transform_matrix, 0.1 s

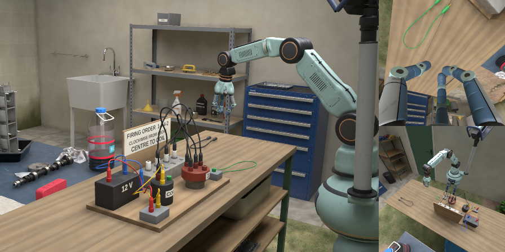R 616 -184 1108, 12 -10 -99, 99 -1 13, 19, tips 0 -34 147, 8 5 146, -8 5 147. Base. Camera -187 1554 1491, 48 -85 -24, -87 -50 3
matrix: 0.022 0.992 0.125 0.616 0.995 -0.010 -0.098 -0.184 -0.096 0.126 -0.987 1.108; gripper: 0.019; thumb: 0.000 -0.034 0.147; index: 0.008 0.005 0.146; middle: -0.008 0.005 0.147
base: 0.000 0.000 0.000

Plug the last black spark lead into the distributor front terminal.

matrix: 0.016 0.993 0.120 0.617 0.995 -0.004 -0.100 -0.189 -0.099 0.121 -0.988 1.110; thumb: 0.000 -0.033 0.147; index: 0.008 0.005 0.147
